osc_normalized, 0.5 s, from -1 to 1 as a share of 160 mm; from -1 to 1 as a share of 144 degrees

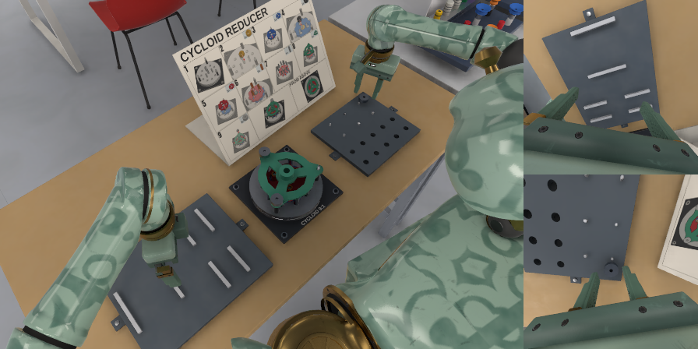R 591 -293 50, 0 0 -100, 84 54 0, 42. L 376 347 116, 1 0 -100, 96 -29 1, 110. Base. Camera 66 308 754, 50 -25 -83, -48 -88 -2

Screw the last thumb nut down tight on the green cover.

[0.002, 0.007, -0.124, -0.003, 0.002, 0.000, 0.61, 0.000, 0.000, 0.000, 0.000, 0.000, 0.000, -0.99, 0.000, 0.000, 0.000]
